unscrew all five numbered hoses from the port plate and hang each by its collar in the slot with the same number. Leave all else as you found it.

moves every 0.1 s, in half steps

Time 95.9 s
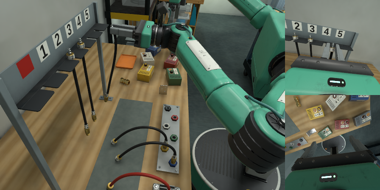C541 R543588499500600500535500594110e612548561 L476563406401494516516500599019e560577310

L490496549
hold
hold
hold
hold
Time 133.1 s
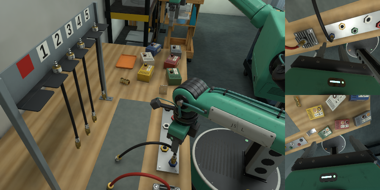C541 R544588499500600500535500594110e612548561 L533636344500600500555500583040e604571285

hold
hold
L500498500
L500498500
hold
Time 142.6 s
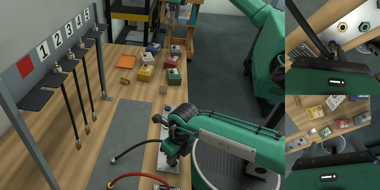C541 R544588499500600500535500594110e612548561 L532657344500600500584500554030e600575286

L503498501500610500500
L503498501500606500500
L503498501500578500500
L503498501500540500470
L503498501498476501500
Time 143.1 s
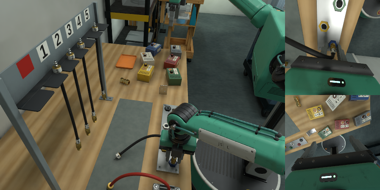C541 R543588499500600500535500594110e612548561 L532657344500600501598500480030e600575286

L503498501498418501500
L501498502499394503500
L501498502501392502500
L501498502500390500500
L501498502500390500500e497514499
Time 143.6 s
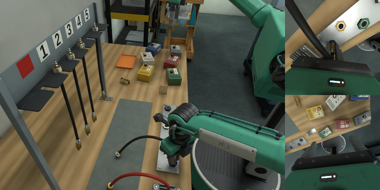C541 R544588499500600500535500594110e612548561 L532657344500600500577500564017e600575286

L501498502500390500500
L501498502500392500500
L502498504498392501500
L502498504498392501500
L502498504500390500500
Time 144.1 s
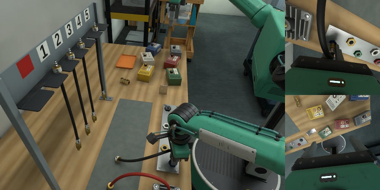C541 R544588499500600500535500594110e612548561 L532657344500600500493500600017e600575286

L502498504500390500500
L502498504500392500500
L502498504500394500500
L502498504500420500500
L500498504500458500513
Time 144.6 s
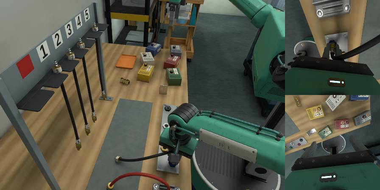C541 R544588499500600500535500594110e612548562 L532657343500600500410500543017e600575286

L500498504500524500500
L500498504500582500500
L503498501500606500500
L504498500500608500500
L504498500500608500500
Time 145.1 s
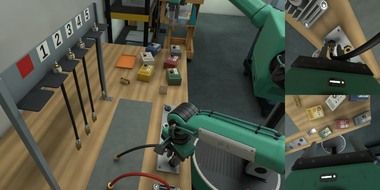C541 R543588499500600500535500594110e612548561 L532657344500600500455500589030e600575286

L503498501500610500500
L501498502500608500500
L501498502500608500500
L503498501500610500500e499512498
L502498499500610500500
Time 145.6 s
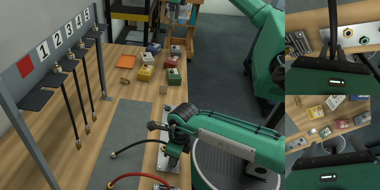C541 R543588499500600500535500594110e612548561 L532657344500600500555500584030e600576286

L502498499500610500500
L503498501500610500500
L503498501500610500500
L503498501500604500500
L503498501500578500500
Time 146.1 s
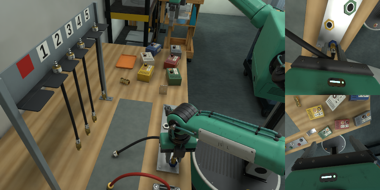C541 R543588499500600500535500594110e612548561 L532657344500600500600500496030e600576286

L503498501500548500500
L503498501500522500500
hold
hold
L503496501499454503470
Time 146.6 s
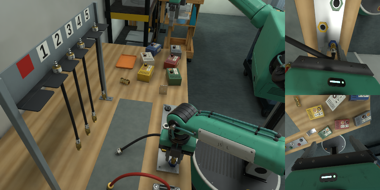C541 R543588499500600500535500594110e612548561 L532657344501600500596499473030e600576286

L503496501498408501500
L504498500500392500500
L501498502498390501500
L501498502498390501500
L501498502501392502500
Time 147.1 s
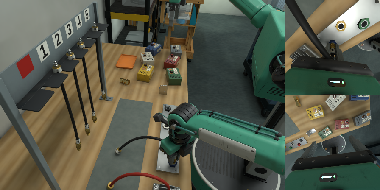C541 R544588499500600500535500594110e612548561 L532657344500600500583500556017e600575286

L501498502500390500500
L501498502500390500500
L502498504499390503500
L502498504498390501500e496512500
L502498504500392500500
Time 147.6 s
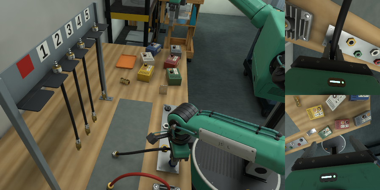C541 R543588499500600500535500594110e612548561 L532657343500600500483500598017e600575286

L502498504501390502500
L502498504501390502500
L502498504500396500500
L502498504498422501500
L500498504498460501513
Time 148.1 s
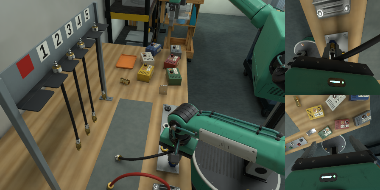C541 R544588499500600500535500594110e612548562 L532657343500600500412500548017e600575286

L500498504500522500500
L502500504500580500500
L504498500500606500500
L504498498500610500500
L502498499500608500500
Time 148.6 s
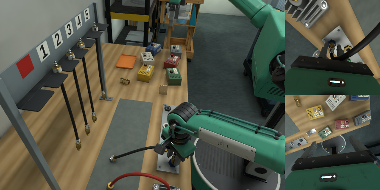C541 R544588499500600500535500594110e612548561 L532657344500600500456500590030e600575286

L503498501500608500500
L503498501500610500500e499512498
L503498501500610500500
L503498501500608500500
L503498501500610500500
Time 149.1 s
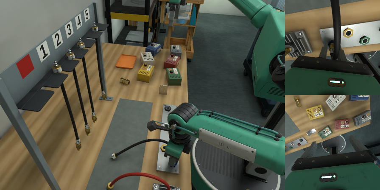C541 R543588499500600500535500594110e612548561 L532657344500600500546500589030e600576286

L503498501500610500500
L503498501500608500500
L503498501500608500500
L502498499500602500500
L502498499500578500500
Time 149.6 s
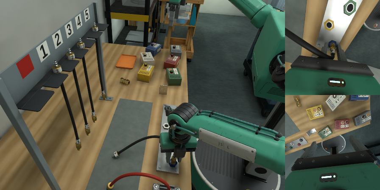C541 R543588499500600500535500594110e612548561 L532657344500600500600500496030e600575286

L503498501500542500470
L503498501500476500500
L503498501498418501500
L501498502498394501500
L501498502501392502500
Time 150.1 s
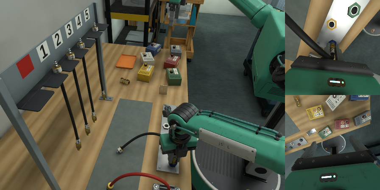C541 R544588499500600500535500594110e612548561 L532657344500600500596500528017e600575286

L501498502500390500500
L501498502498390501500
L501498502498390501500
L501498502500392500500
L502498504500390500500
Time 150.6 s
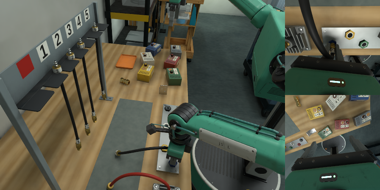C541 R544588499500600500535500594110e612548561 L532657344500600500523500597017e600575286

L502498504500396500500e497512499
L502494504500422500500
L502490504500454500500
L502490504501476502500
hold
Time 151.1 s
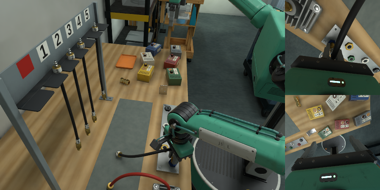C541 R543588499500600500535500594110e612548561 L532656344500600500462500593017e600575286

hold
hold
hold
hold
L503488501500516500500
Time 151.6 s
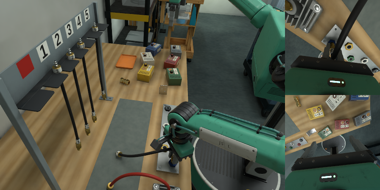C541 R543588499500600500535500594110e612548561 L532656344500600501462499593017e600575286

L499482503496528500500
L477488517483520501500
L455500532469508505500
L457520527463500506500
L474532514463498506500
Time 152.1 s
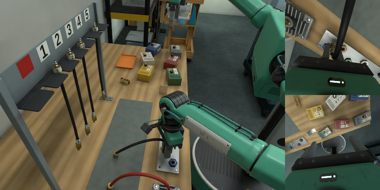C541 R543589499500600500535500594110e612548561 L525656348498598482475517595017e588595289

L492522506476500505500
L501506502491500504513
hold
hold
hold
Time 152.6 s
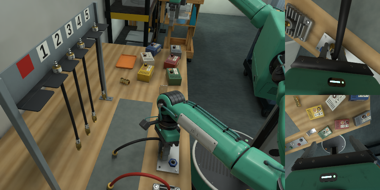C541 R544588499500600500535500594110e612548561 L523659349495596472474526593030e584602292

L503500501
hold
hold
L509468514499500498515
L512436525
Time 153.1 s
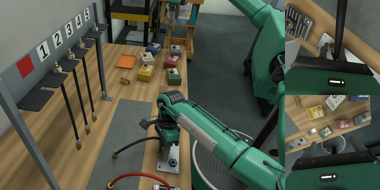C541 R543588499500600500535500594110e612548561 L524657350496596471474527593031e583603293

L510424535503502501500
L496426535504502500515
L465442534511506499500e460516528
L431458532516510501500e455512532
L412468530519512502500e453510535
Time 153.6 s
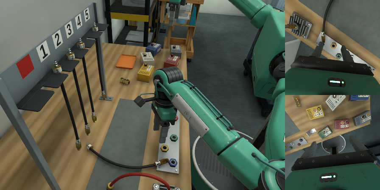C541 R544588499500600500535500594110e612548561 L516640359494598479479519596060e575606299

L408476525519514502500e453510537
L406484515516514506500e461512534
L403494505514512507500e461512536
L403502496510512507500e462514537
L403508490508512507500
